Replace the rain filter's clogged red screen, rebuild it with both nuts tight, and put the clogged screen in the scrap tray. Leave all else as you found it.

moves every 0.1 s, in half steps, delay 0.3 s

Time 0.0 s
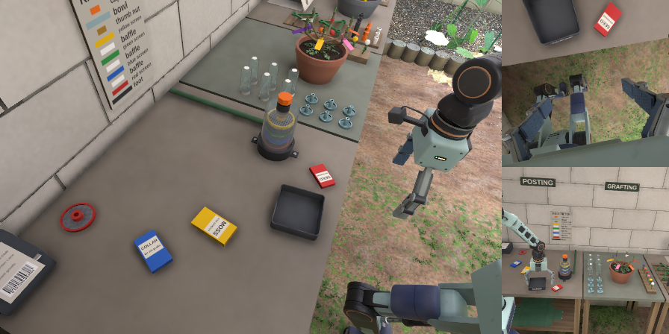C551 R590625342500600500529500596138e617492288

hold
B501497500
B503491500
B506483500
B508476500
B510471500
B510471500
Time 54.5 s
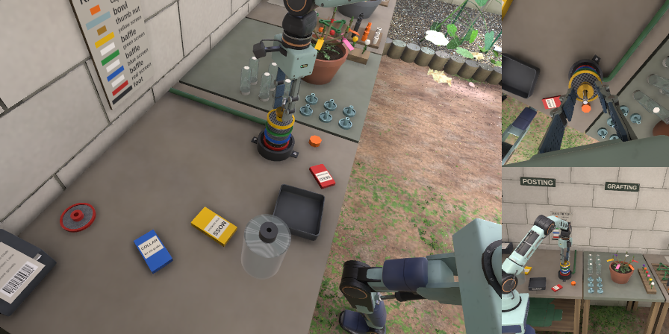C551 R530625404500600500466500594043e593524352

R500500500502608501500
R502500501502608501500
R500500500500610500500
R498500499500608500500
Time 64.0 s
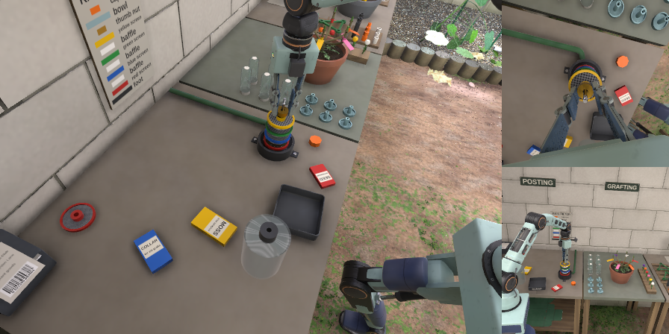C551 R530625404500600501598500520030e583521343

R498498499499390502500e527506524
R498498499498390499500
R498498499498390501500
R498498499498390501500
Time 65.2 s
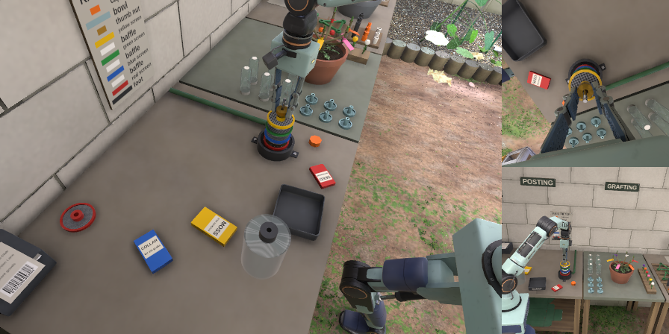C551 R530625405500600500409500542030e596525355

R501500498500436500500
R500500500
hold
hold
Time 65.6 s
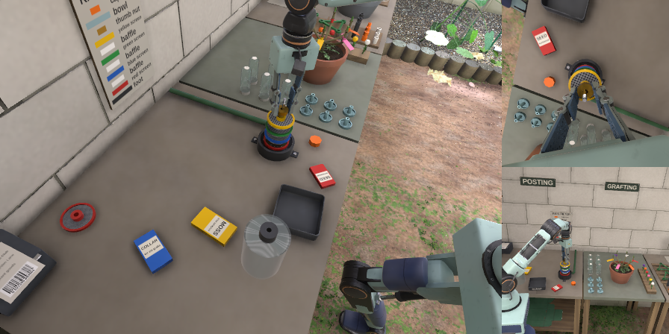C551 R530625405500600500407500464030e600528360

R501476498
R501448498
R500426500
R498418499500504500500
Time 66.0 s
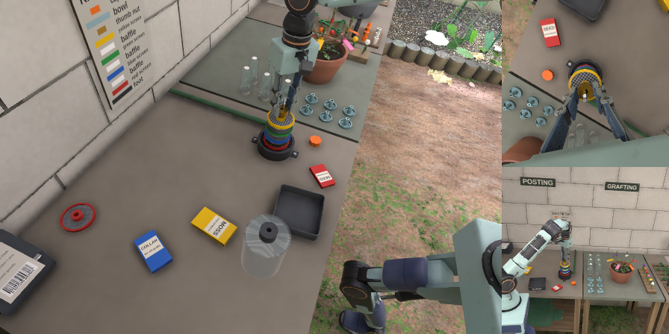C551 R530625405500600500411500454030e601529360

R484432490500522500500
R468460479500544500500
R456502472501566498500
R449534468501578498500e459512491
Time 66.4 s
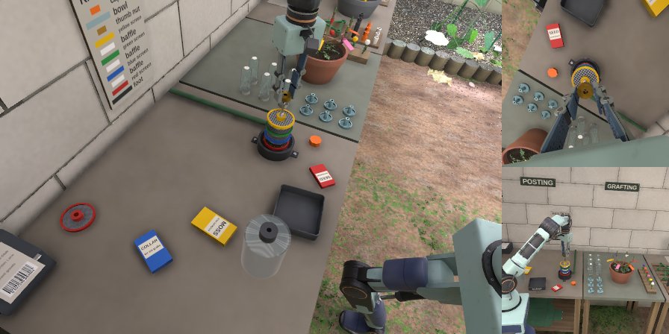C551 R530610404500600500410500456030e602524357

R445550465500582500500
R445552465500584500500
R445550465502584501500
R445552465502582501500
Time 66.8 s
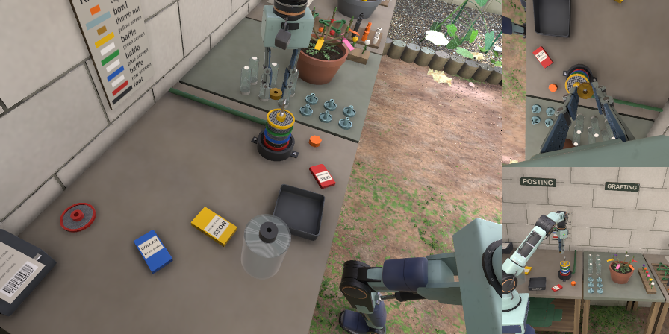C551 R521609399501600500400500499030e594523353

R451558466502576501500
R456564472499568502500
R470566480499548502500
R482564489500528500500
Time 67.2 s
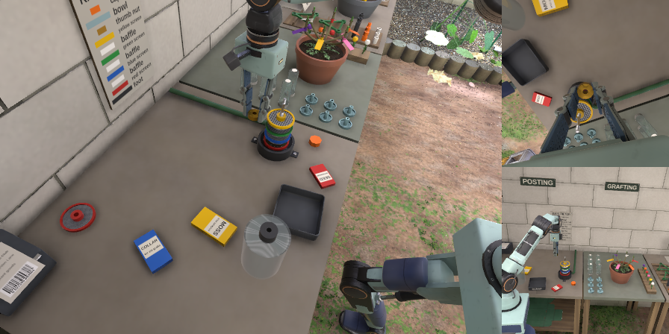C551 R509620391501600500418501558030e583528350

R491564494500514500500
R496564499
R500566500501502502500
R501566498
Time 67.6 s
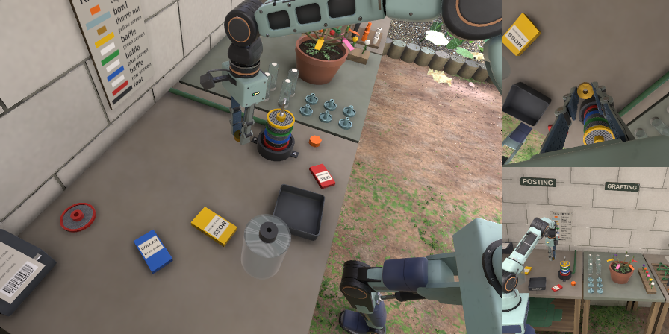C551 R502635386500600500446501584030e575534349

R501564498500500500500
R500558500
R500546500
R500526500
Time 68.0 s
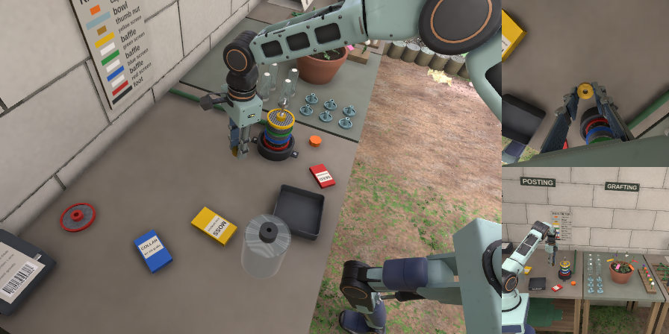C551 R501649386500600500448500585030e572540351

R500510500
hold
hold
R500500500500500500517
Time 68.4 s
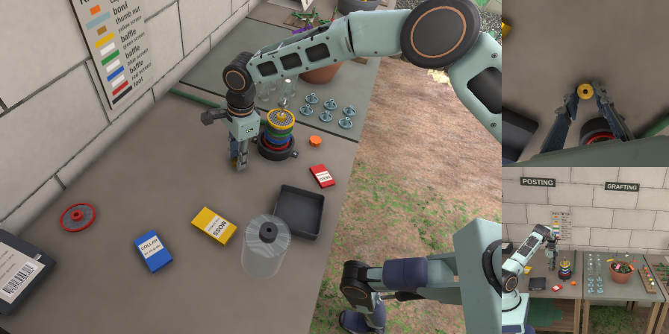C551 R501659386500600500448500585030e570546352

hold
hold
hold
hold
hold
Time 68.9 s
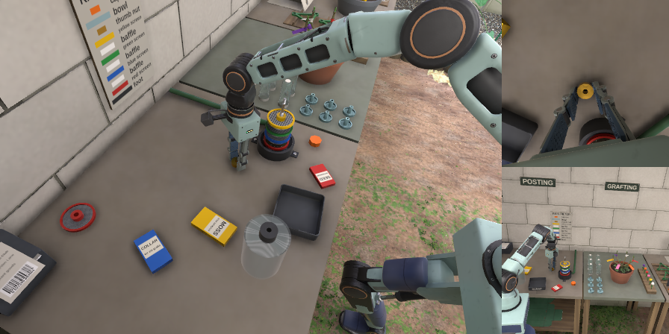C551 R501660386500600500448500585037e570546352

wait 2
R500476500
R500452500
R500430500e518466494
R500422500
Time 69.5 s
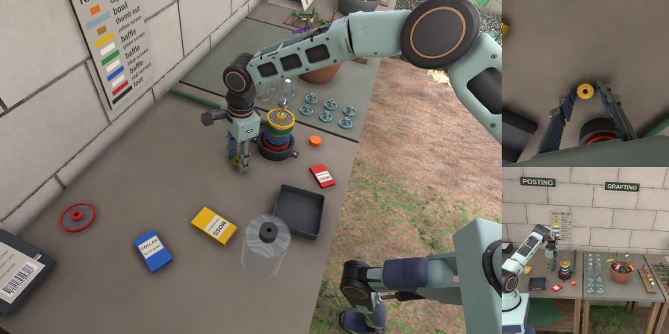C551 R501659386500600500448500585048e570546352

R502416501
R500414500
R500414500
R503416503501504498507
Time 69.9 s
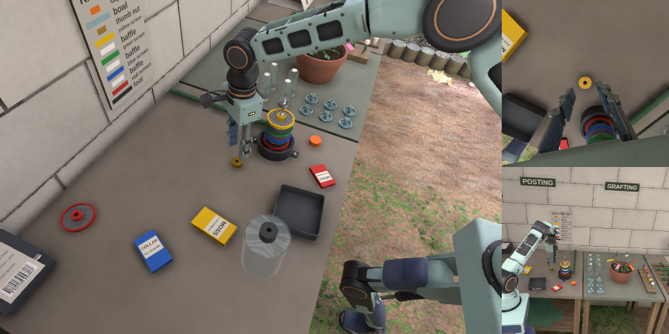C551 R501644386500600500448500585048e573539350

R516422510500522500500
R530432520498544499513
R546450529498562499500
R551464534500574500513
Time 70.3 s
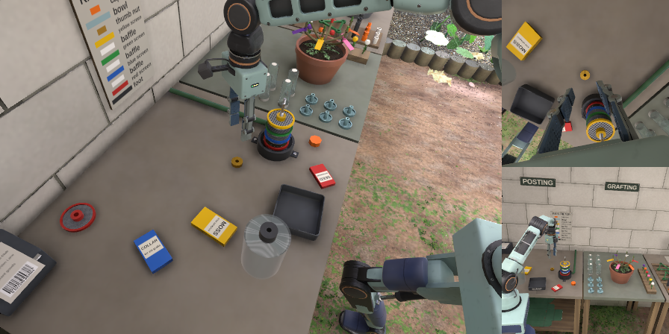C551 R502625386500600500451499587055e576530347

R555472535501576498500
R554472537501578498513
R556474538500580500500
R557476536500578500510e525482500
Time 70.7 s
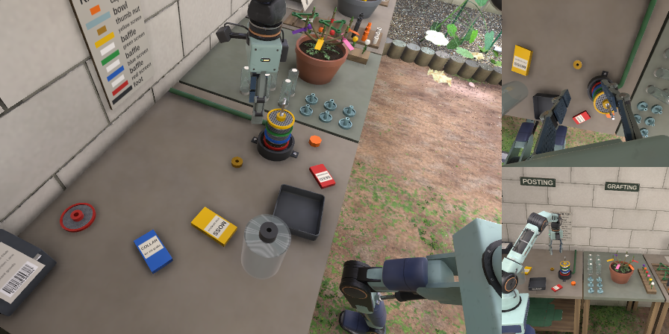C551 R512614393499600500497500600073e582523345

R553488533499572498500
R544506528501562498504
R530532520500546500500
R519550513500528500500
